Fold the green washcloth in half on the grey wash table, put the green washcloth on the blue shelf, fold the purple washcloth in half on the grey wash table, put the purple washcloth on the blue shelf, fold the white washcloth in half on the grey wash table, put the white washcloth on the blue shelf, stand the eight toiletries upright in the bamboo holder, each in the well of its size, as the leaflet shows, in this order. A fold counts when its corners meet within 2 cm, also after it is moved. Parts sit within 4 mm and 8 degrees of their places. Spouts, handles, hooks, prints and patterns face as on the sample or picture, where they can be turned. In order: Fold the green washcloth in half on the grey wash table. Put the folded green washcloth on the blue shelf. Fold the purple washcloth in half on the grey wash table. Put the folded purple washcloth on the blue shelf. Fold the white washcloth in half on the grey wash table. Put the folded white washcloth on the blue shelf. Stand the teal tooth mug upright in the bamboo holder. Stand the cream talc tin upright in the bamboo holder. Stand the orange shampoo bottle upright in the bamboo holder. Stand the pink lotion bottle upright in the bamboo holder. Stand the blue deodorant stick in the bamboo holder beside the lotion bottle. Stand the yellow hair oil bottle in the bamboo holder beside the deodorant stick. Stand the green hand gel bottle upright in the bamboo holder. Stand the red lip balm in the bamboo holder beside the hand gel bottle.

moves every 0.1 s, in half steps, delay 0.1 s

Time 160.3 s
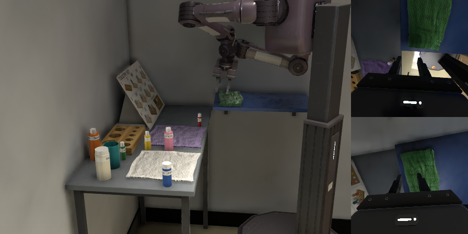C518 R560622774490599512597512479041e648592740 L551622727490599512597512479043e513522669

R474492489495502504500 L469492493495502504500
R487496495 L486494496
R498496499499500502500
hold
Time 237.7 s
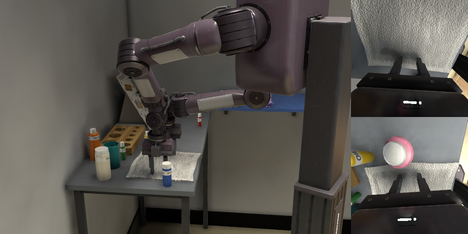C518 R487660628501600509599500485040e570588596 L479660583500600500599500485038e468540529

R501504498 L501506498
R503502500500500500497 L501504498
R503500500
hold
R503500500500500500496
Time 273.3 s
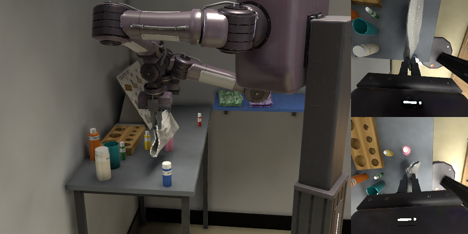C518 R486611623502598518599501485010e571585608 L479611576502598518599501484007e459514498

R498480479503500500500 L498482479503500500500
R499486484503500500500 L499486484
R500494493502500501500 L500492493502500501500
hold
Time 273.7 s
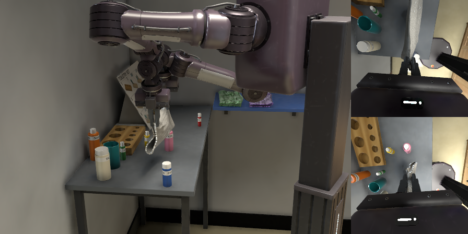C518 R485607618502598521599501485010e569584608 L477607571502598521599501484007e459513490

hold
hold
hold
hold
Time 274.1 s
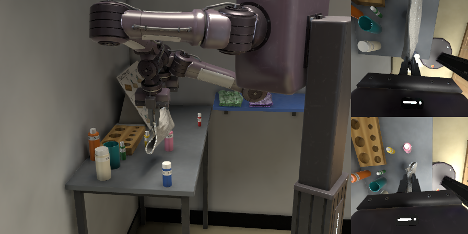C518 R485607618501598521599502485010e569584608 L478607571502598521599502484007e459513490

hold
hold
hold
hold
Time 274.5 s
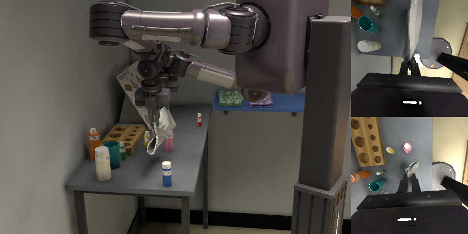C518 R485607618502598521599502485010e569584608 L477607571502598521599502484007e459513490

hold
hold
hold
hold
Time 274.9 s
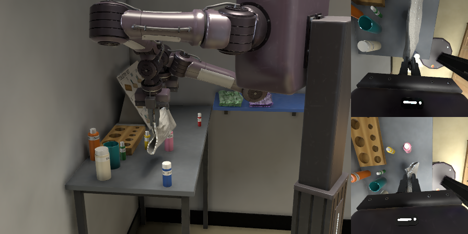C518 R485607618502598521599502485010e569584608 L477607571502598521599502484007e459513490

hold
hold
hold
hold
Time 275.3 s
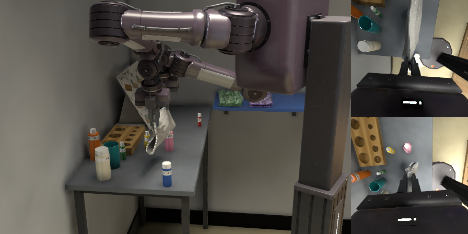C518 R485607618502598521599502485010e569584608 L477607571502598521599502484007e459513490

hold
B501498498
B503492493
B506484486
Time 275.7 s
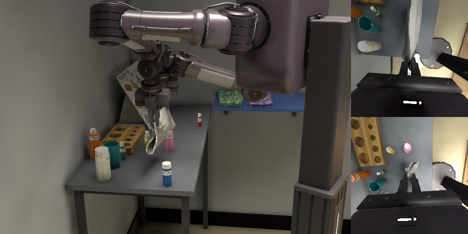C518 R485607618502598521599502484010e569584608 L478607572502598521599502484007e459513490

B509476478
B512468471
B515461465
L505498503 B517455460
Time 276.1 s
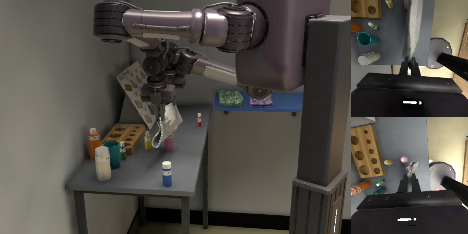C518 R496607638503598521597502477010e581585623 L485607592503598521597502477007e460513517

B518450455
B519446450
B521442446
B522438444
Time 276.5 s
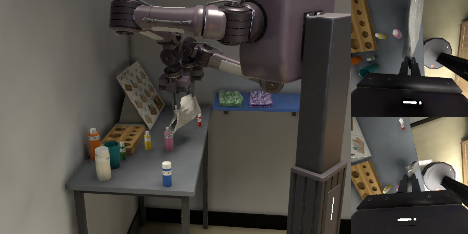C518 R515607667506598520594502465010e597585640 L499607623506598520594501465007e465513547

B522435442
B522434441
B522434440
B522436441
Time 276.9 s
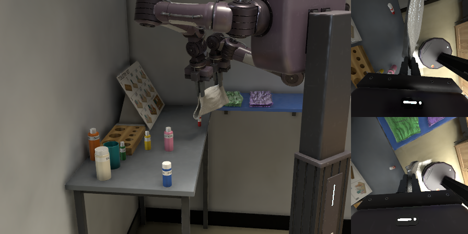C518 R551607705509598519586502449010e626585664 L527607665509598519586501449007e480513596

B522437443
B521440446
B520444449
B519448453
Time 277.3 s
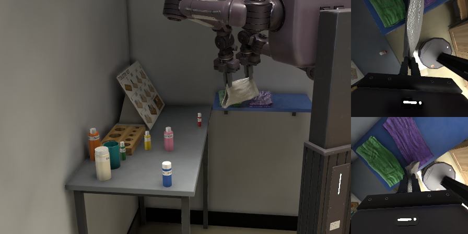C518 R592607735512598517576502435010e658585682 L561607700512598517576502435007e502513640

B517453458
B515460463
B512467469
B510474476
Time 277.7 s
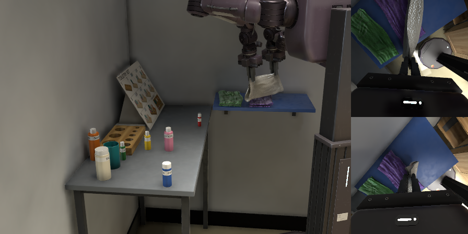C518 R630607755514598515566502424010e689585693 L594607724514598515565502424007e528513676

B507482483
B504490490
hold
hold
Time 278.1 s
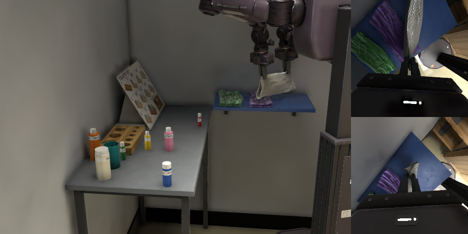C518 R642607760515598514562502422010e696585694 L605607730515598514562502421007e535513683

hold
hold
hold
hold
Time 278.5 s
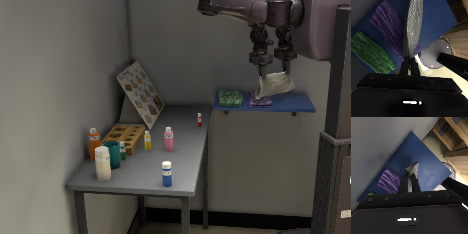C518 R640607759516598514562502422010e696584694 L603607730516598514562502421007e535513683

hold
hold
hold
R506498499500498500500 L508498497500498500500
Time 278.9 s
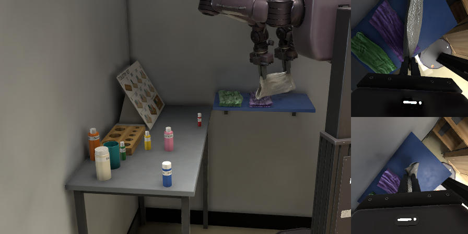C518 R641607759515598514562502422010e696584694 L604607730515598514562502421007e535513683

R512498502500494500500 L520498495500494498500
R519500506500488502500 L533500492500488498500
R525500507500484502500 L543500490500484498500
R530500510500482500500 L553498487497480496500
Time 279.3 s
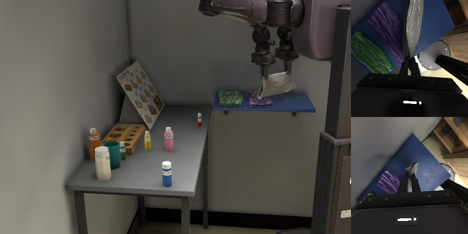C518 R643607760514598515567502426010e697586693 L608607729516598515567500426007e538514686

R532500510500478500500 L559498486497478496500
R534500512500476502500 L563500486499478496500
R534498512500476502500 L565500485499476494500e541506539
R534498510502476500500 L565500485497476494500
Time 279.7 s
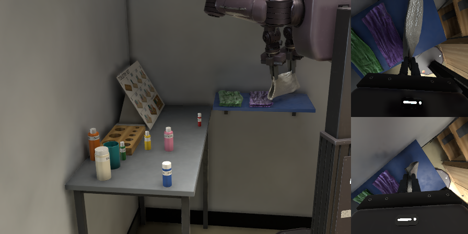C518 R649607763511598517577502436010e699587690 L619607727516597516577498436007e543516692

R533500508502478500500 L561500486497478496500
R529502506500480502500 L555500489497480496500
R527500506500482502500 L551500489499480496500
R525500505500482500500 L551502489499482496500
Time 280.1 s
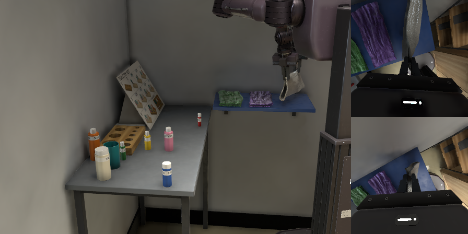C518 R657608765506598519588504452010e701589686 L634607724517597517587493452007e554518701

R525502503500482500500 L553504491497482496500
R525504503502480500500 L553504491497480496500e550506528
R527506503502480502500 L555504491497480496500e552508523
R526506501500482502500 L556506493497482496500e551512521
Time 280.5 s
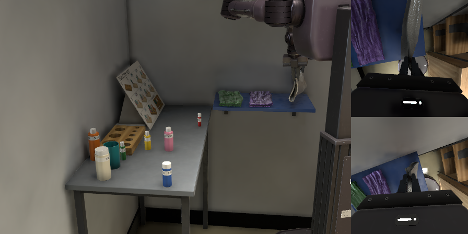C518 R661608767504598520593504463010e701590683 L644608723517597518593491464007e563520706

R524506501502482500500 L554506493497482496500e551516517
R522508501502482500500 L550506493498484498500e550518515
R521504503502486500500 L546504496500486498500e548514512
R516506500500488500500 L538508495500486498500e538514509
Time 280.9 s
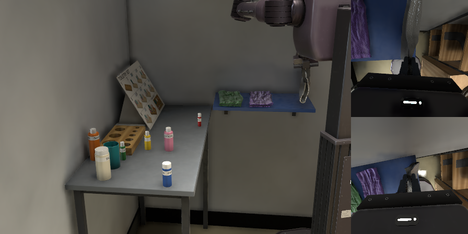C518 R667610767500598521597505477010e701591679 L656610722516597518597488477007e574523710

R514504500500488500500 L530504496500488498500e529510506
R508502499500492500500 L522502495498492498500e523508503
R504500499502496500500 L512500496e510500503
R502500498 L505500495
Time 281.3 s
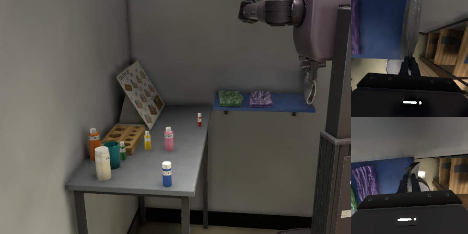C518 R670611768498598521599505485010e700592677 L663611721516597519598487485007e581525711

hold
hold
hold
hold
hold
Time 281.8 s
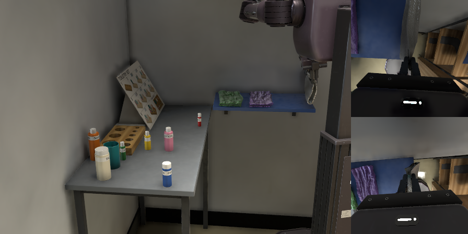C518 R671611768498598522599505486010e700592677 L664611721516597518598486486007e582525712

R498498498 L496500499
hold
R497498496
R497498496
hold
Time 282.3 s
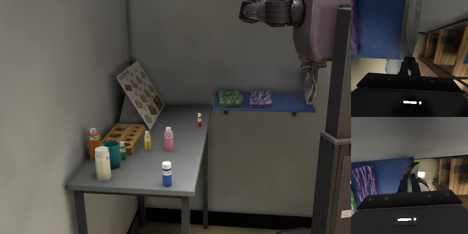C518 R670611768498598522599505486010e700592677 L664611721516597518598486486007e582525712

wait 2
R496500499 L494500497
R490504499 L490504497
R484506500 L484508500
R480510501500500498500 L480510501500498502500
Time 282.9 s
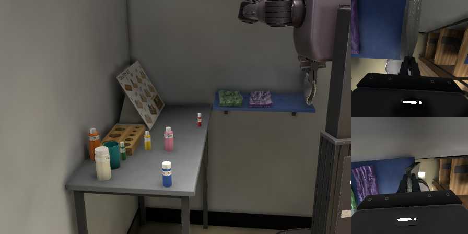C518 R668612768498598522599505485010e700592678 L662613722516597518598487486007e580525711

R478512501 L478510499
R476510501500498498500 L478512499500500502500
R476510499 L476510501
R476508499500500498500 L476508501500500502500
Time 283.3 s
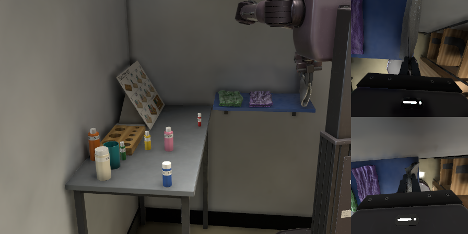C518 R664615769499598521599503486010e700592679 L658615722515597518598488486007e578526711

R474508501 L474508501
R472508502500500498500 L474510501502500502500
R474510501 L472510502
R476510501502500498500 L474510501500500502500
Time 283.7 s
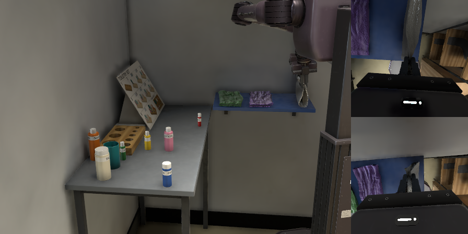C518 R658617770501598521599502486010e700591682 L652617723513597519598489486007e573527709

R474512501 L474514501
R476516501500500498500 L476516501500500502500
R476516501 L476518501e487500494
R476518501500500498500 L476518501500500502500
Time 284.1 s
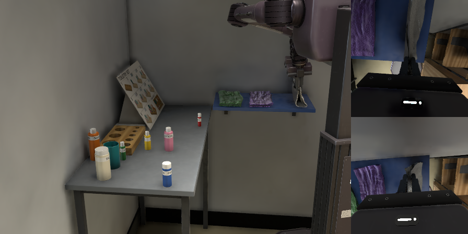C518 R653621770503598521599500486010e699590685 L646621724512597519599490486007e569528708

R478518499 L478518501500500502500
R480518501500500498500 L480518501500500502500
R480518501 L480518501500500502500
R482518500 L480520501500500502500
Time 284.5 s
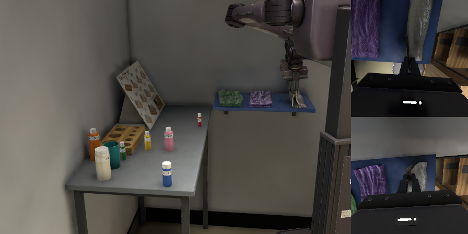C518 R648625771504598520599499486010e698588687 L642625724511598519599492486007e566529707

R482518500500498498500 L482520500
R484518500 L484518500500500502500
R486520500502500498500 L486518498
R490520499 L488520500
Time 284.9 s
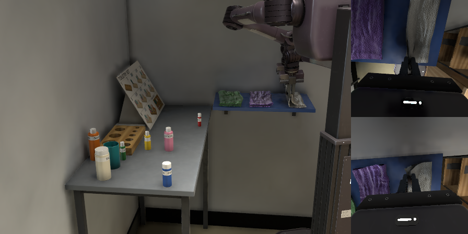C518 R644630772506598520599497486010e696587689 L637630725510598519599493486007e564531705

R490520499 L488520500502500502500
R488520500500500500500 L488520500
R490520499500500498500 L490522499500500502500
R492520499 L492522499
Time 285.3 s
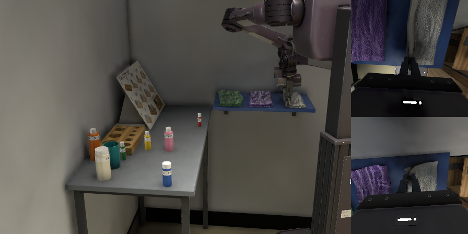C518 R641635772507598520599496486010e695586691 L634635725509598520599494486007e563533704

R492518499 L492518499e504504499
R494514499 L492514499
R496510499500500498500 L496510499
R498508498 L498508498500500502500
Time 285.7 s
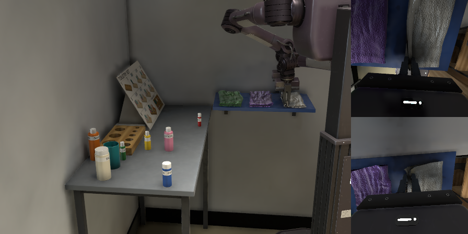C518 R640638772507598520599496486010e694586691 L633638725508598520599494486007e562534704

R498504498500500500500
hold
R502498498
hold
hold
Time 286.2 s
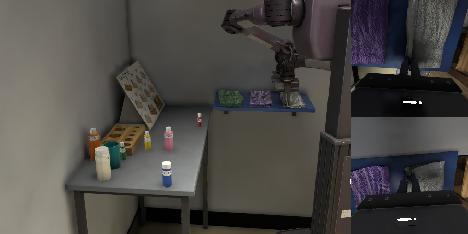C518 R639639772508598520599495486010e694586692 L633639725508598520599495486007e563535704

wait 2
R504500499
hold
R502498498
L502500500
hold
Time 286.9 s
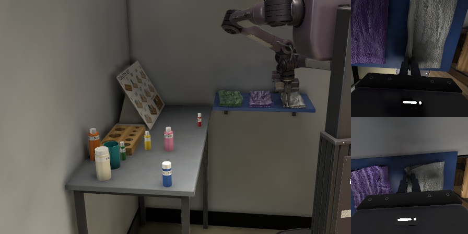C518 R640639772508598520599495486010e694586692 L633639725508598520599495486007e563535704

L502498498
hold
R500500498500500500510 L500498498500500500508
R498500498500500500505 L496500499
R496498499500500500511 L494500499500500500514
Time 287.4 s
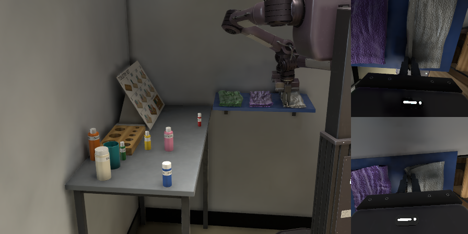C518 R639639772508598520599495486010e694586692 L633639726508598520599495486007e562535704

R496498499 L494500499
R496498499500500500511 L494498499500500500521
R494498499 L494498499
R494498499500500500519 L494498501500500500506
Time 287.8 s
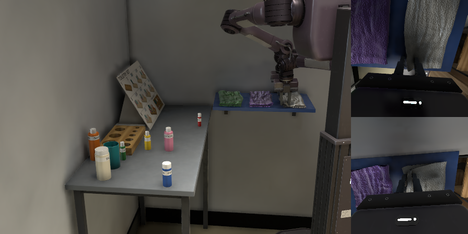C518 R638639773508598520599495486015e693585692 L631639726508598519599495486028e561534703

R496498499 L496500501
L498500498
R500498498
L500498498
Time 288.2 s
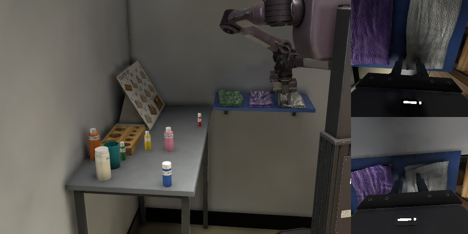C518 R637639773508598520599495486034e692585693 L630639726508598519599495486034e561534703

hold
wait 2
R502494498 L502494498
R500488498 L500490498
R498482498 L498484498
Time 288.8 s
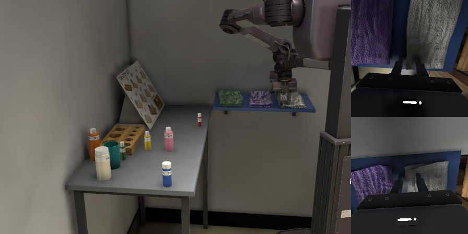C518 R637639773508598520599495486034e692585693 L630639726508598519599495486034e560534703

R496476497500500498500 L497478496
R496476497 L496474497
R494480497500500498500 L491474495
R487484494499500496500 L479470491
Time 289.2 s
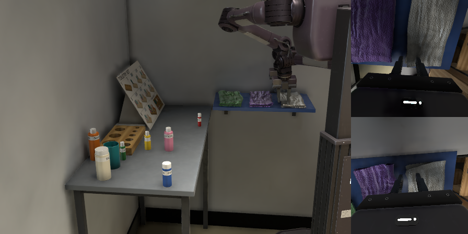C518 R636635772509598519599494486034e692584694 L629635726508598520599495486034e559532702

R483486492499500492500 L462464489e461472481
R479486491501500492500 L450458486500500498500e447466469
R476486489501500492500 L439456484e438466458
R476488489499500492500 L437458482e439468454
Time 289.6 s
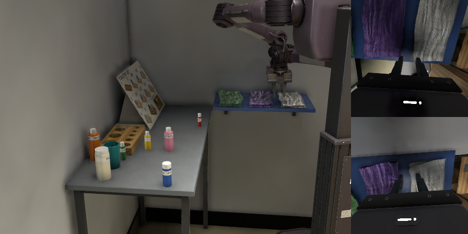C518 R632631771514597519598488486034e688581697 L620626724509598519599494486034e547524695

R478488489499500492500 L443464481500500500500e447474453
R485492492 L456472486e459480461
R491496495500500498500 L473482492500500500500e474488473
R497496496 L489490495e488494487
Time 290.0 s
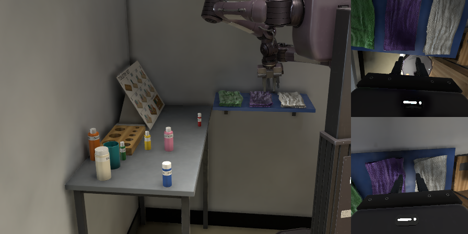C518 R627630770519596519598484486034e685580699 L609619720509598520599493486034e538520687

hold
L502498500
hold
hold
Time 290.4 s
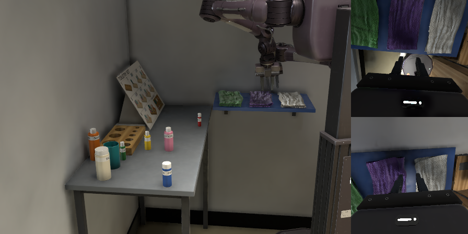C518 R627629769519596519598483486034e684579699 L607618720509598519599493486034e537519686

hold
R508500501500500502497
R516504502499500506495
R527508505499500510500
R535510505500500514500
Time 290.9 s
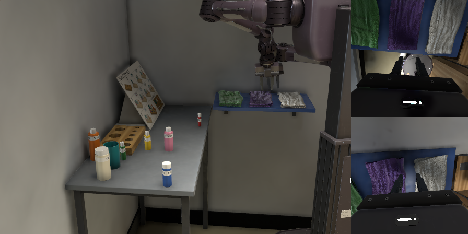C518 R628630770516597518598486486034e687581697 L607618720509598519599493486034e537519686

R541510509500500516493
R543512508500500516492
R543514508500500516500
R540514509500500514500
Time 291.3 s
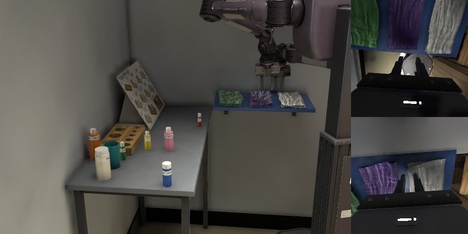C518 R636633772506598518599496486021e691585692 L607618720509598519599493486034e537519686

R531514506501500510500
R523514503501500508500
R514514500
R508514497
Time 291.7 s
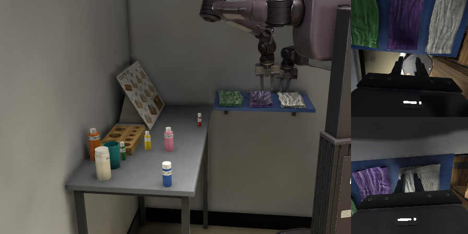C518 R643636774498598518599505486021e694588687 L607618720509598519599493486034e537519686

R506516497
R504514497
R504510497
R504504497500500500497
